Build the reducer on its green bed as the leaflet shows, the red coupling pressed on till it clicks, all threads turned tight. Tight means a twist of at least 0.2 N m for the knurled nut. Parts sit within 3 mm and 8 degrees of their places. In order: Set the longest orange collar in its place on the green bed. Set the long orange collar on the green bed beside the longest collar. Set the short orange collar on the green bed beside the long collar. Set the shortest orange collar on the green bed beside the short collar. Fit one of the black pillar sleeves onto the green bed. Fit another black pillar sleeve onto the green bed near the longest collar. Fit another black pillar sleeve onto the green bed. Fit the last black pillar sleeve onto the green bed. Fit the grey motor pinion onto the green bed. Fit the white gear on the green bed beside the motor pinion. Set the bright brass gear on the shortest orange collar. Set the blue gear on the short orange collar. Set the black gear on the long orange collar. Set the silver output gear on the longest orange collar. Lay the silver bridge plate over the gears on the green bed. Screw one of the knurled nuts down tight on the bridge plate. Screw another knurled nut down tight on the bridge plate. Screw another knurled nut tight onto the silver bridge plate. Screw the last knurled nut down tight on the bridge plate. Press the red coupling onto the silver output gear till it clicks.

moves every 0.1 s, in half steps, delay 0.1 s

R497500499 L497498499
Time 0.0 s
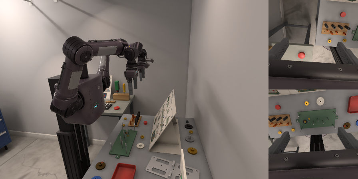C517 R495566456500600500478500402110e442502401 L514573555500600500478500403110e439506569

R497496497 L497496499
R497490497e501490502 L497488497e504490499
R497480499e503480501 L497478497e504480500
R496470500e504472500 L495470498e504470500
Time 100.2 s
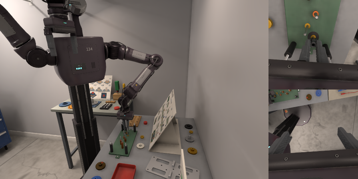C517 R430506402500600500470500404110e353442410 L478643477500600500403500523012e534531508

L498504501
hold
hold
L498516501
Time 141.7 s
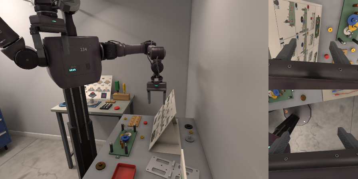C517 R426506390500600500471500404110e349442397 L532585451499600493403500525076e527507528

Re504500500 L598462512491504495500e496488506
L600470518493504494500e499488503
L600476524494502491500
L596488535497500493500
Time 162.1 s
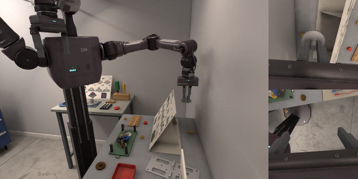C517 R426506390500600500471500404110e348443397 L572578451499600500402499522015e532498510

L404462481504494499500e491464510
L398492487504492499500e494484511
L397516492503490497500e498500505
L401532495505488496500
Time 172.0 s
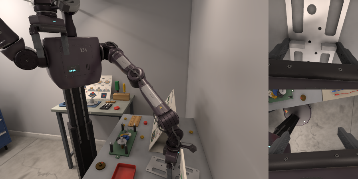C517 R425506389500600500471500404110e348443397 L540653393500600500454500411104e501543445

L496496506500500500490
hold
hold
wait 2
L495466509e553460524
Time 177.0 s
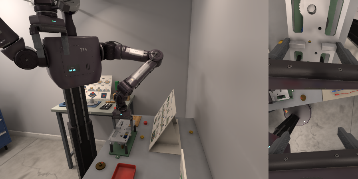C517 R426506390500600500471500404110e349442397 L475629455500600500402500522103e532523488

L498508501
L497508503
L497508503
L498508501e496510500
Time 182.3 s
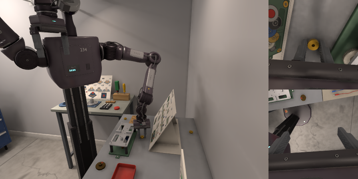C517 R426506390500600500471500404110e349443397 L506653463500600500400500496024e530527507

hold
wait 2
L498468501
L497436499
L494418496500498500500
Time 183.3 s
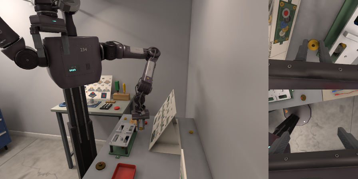C517 R426506390500600500471500404110e349442397 L504635461500600499400500493023e531519512

L445484417500468500500e504522403
L444488419500468500500e496522400
L444488421500468500500e489522403
L446488425500468500500e482522408
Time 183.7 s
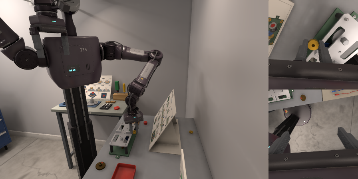C517 R426506389500600500471500404110e349442397 L493630443500600500404500471023e532524492

L450490430498470501500e478518418
L463502450498478501500
L478514472500488500500
L491514489
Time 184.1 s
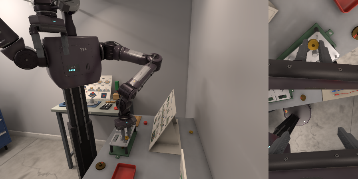C517 R425506390500600500471500404110e349442397 L482628427500600500413500450023e528528475

hold
hold
hold
L499498503
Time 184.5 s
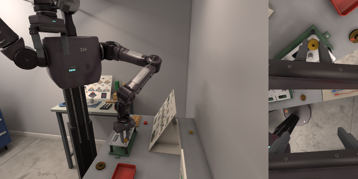C517 R425506389500600500471500404110e349442397 L480630425500600500415500447023e526529473

hold
L498502501
L499506503499498498500
L499508503
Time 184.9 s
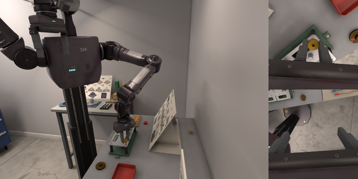C517 R425506389500600500471500404110e349442397 L480630425500600500415500447023e526529473

L499510503
L499510503
L499510503
L498508501
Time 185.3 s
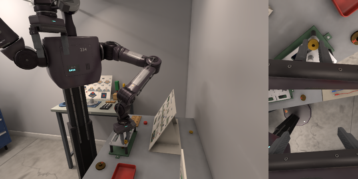C517 R425506390500600500471500404110e349442397 L481633425500600500416500446023e526531473

L498502501
hold
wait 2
L498502501500500500505
L498506501500502500500
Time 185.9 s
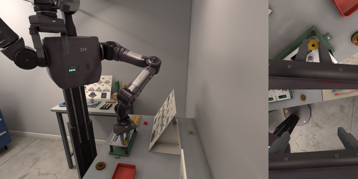C517 R425506389500600500471500404110e349442397 L481634425501600500416501446023e526531473

L498506501498512501500
L498504501498524501500
L498502501500540500500
L498502501500556500500e501486487
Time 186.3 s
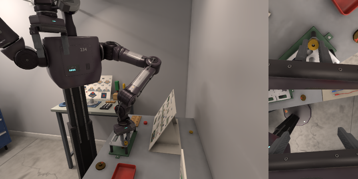C517 R426506390500600500471500404110e349442397 L481635425500600500411500455023e526531473

L498502501500580500500
L498502501500600500500
L498502501501608502500e497474476
L498502501501610502500
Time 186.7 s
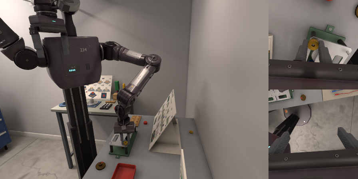C517 R425506390500600500471500404110e349443397 L481635425500600500401500511023e526528470

L498502501500610500500
L496502501500610500500e496470474
L496502501500612500500
L496502501500612500500e497488488
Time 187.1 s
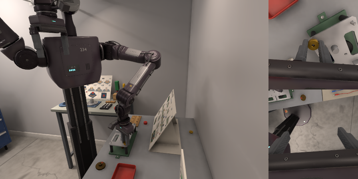C517 R426506390500600500471500404110e349442397 L481635425500600500441500581023e525521465

L496502501501610502500e499498496
L496502501501610502500e499500496
L496502501500610500500e499502498
L498502501500610500500e499500498
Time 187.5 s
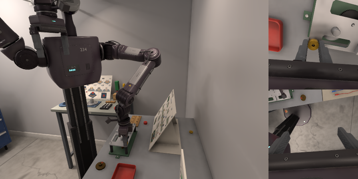C517 R426506390500600500471500404110e349443397 L481635425500600500521500598023e525519463

L498502501501610502500e501502502
L498502501500610500500e500502500
L499502503500610500500e500502500
L499502503500610500500e500502500
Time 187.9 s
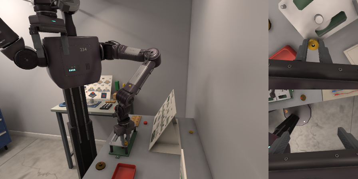C517 R425506390500600500471500404110e349442397 L481635425500600500586500550023e525519463

L498502501500610500500e499500496
L498502501500610500500e499502498
L498502501500610500500e499500496
L498502501500610500500e497504497
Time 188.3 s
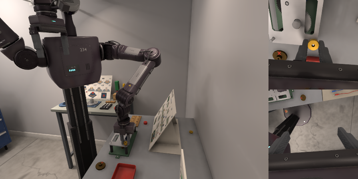C517 R425506390500600500471500404110e349443397 L481635425500600500595500470023e525519463

L498502501500610500500e497506499
L498502501500610500500e499500498
L498502501500610500500e497506499
L498502501502608499510
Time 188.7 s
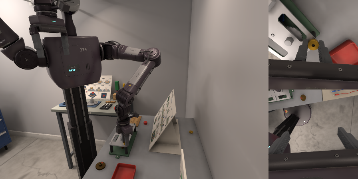C517 R425506390500600500471500404110e349442397 L481635425500600499542499409023e525519463

L498502501500590500509
L498502501500562500500
L498502501502516499500
L499500503502470499500
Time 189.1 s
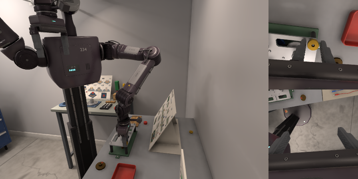C517 R425506390500600500471500404110e349442397 L481635425500600499481499402032e524516460

L499498503500430500500
L500498504500402500500
L500500504500392500500
L501500502499392498500
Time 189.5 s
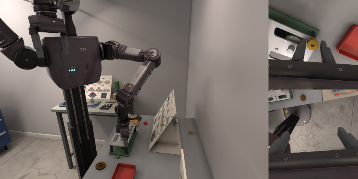C517 R425506389500600500471500404110e348442397 L480635425500600500523500403032e525520463

L500500500499390498500
L498500501499390498500
L498498501500392500500
L499498503500392500500
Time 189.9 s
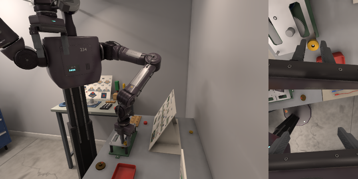C517 R425506389500600500471500404110e349442397 L481636425500600500588500452032e526527469

L499500503499390498500
L499500503499390498500e496522512
L498498501500390500500
L498498501500392500500
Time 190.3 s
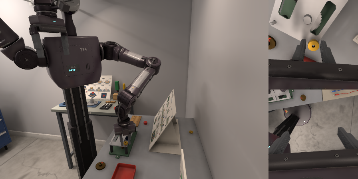C517 R425506390500600500471500404110e349442397 L481636425500600500597500523032e525533473

L498500501499392498500
L499500503499390498500
L499498503500390500500e496516510
L498498501500392500500
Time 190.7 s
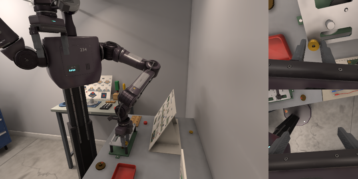C517 R425506389500600500471500404110e349442397 L481635425500600500539500592032e525538477

L498500501500392500500
L499500503500390500500
L498498501499390498500
L498498501501392497500
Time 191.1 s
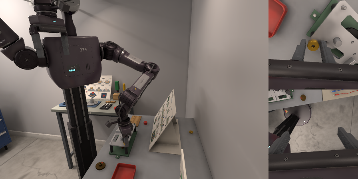C517 R425506389500600500471500404110e349442397 L481635425500600500458500591032e523542481

L498500501500392500500
L498500501500390500500e496510506
L499500503500390500500e500496496
L499498503500392500500
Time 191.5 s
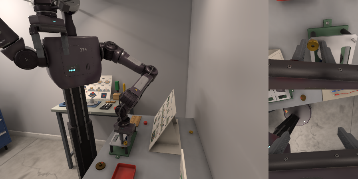C517 R425506390500600500471500404110e349442397 L481636425500600500404500529032e522546483

L498498501500390500500e501498497
L498500501500394500486
L498498501499418498500e497504499
L499498503500444500500
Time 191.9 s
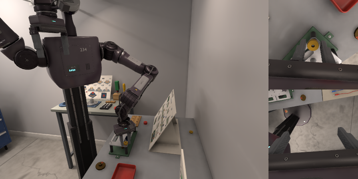C517 R425506389500600500471500404110e349442397 L481636425500600500413500450032e522546483

L499498503500470500500
hold
hold
hold
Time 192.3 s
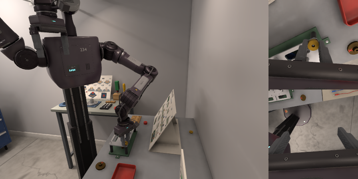C517 R426506390500600500471500404110e349442397 L481635425500600500430500429024e521546483

hold
L498500501500520500500
L498500501500546500500
L498500501500574500500
L498500501500598500500
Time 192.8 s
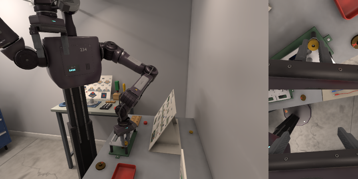C517 R425506390500600500471500404110e349442397 L481635425500600500419500441023e522546483

L498500501500606500500e508478484
L498500501500608500500
L498500501500610500500
L498500501500610500500
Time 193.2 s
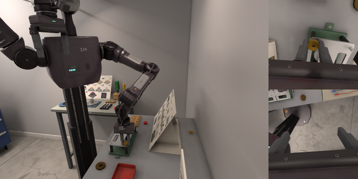C517 R426506390500600500471500404110e349442397 L481635425500600500401500515023e523542480

L498500501500610500500e506478483
L498500501500610500500
L498500501500608500500
L498500501500608500500
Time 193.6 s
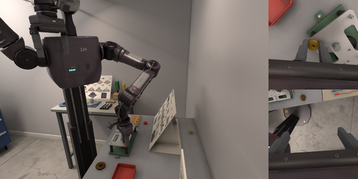C517 R426506390500600500471500404110e349442397 L481635425500600500454500589023e525537477

L498500501500610500500e504476479
L498500501500610500500
L498500501500608500500
L498500501500610500500
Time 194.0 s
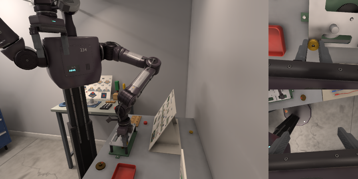C517 R425506390500600500471500404110e349443397 L481635425500600499535500594023e526532473

L498500501502610499500e498474475
L498500501502610499500
L498500501500608500500
L498500501500608500500e498470475
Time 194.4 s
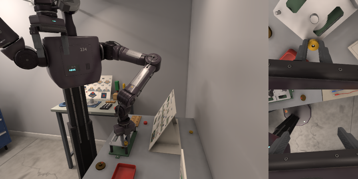C517 R426506390500600500471500404110e349442397 L481636425500600500593500536023e526527469

L498500501500610500500
L498500501500610500500
L498500501500610500500
L498500501500610500500e495490487
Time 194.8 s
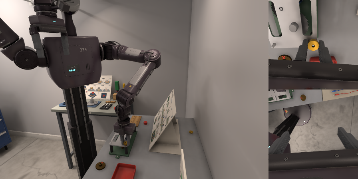C517 R425506390500600500471500404110e349443397 L481636425500600500589500455023e525521464

L498500501500610500500e499500498
L498500501500608500500e497504497
L498500501500608500500e497506499
L498500501500606500510
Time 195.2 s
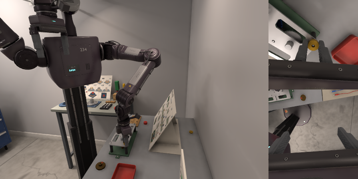C517 R426506390500600500471500404110e349442397 L481636425500600500527500404023e525519463

L498500501500584500509
L498500501500554500500
L498500501500508500500
L498500501500466500500
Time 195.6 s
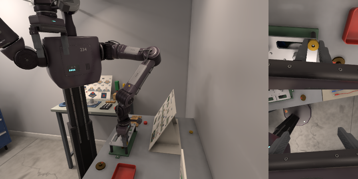C517 R425506390500600500471500404110e349442397 L481636425500600500475500403026e524517461

L499500503500428500500
L499498503500402500500
L500500504500392500500
L501500502500392500500
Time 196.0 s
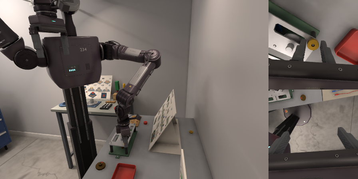C517 R425506389500600500471500404110e349442397 L480636425500600500533500406032e525521464

L501500502500392500500
L499498503502390499500
L498498501501390497500
L498500501499392498500
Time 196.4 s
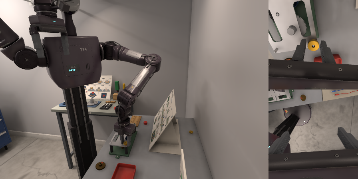C517 R425506390500600500471500404110e349442397 L481636425500600500592500461032e526528470

L498500501500392500500
L499500503500390500500
L499500503499390498500e496520512
L498498501499390498500
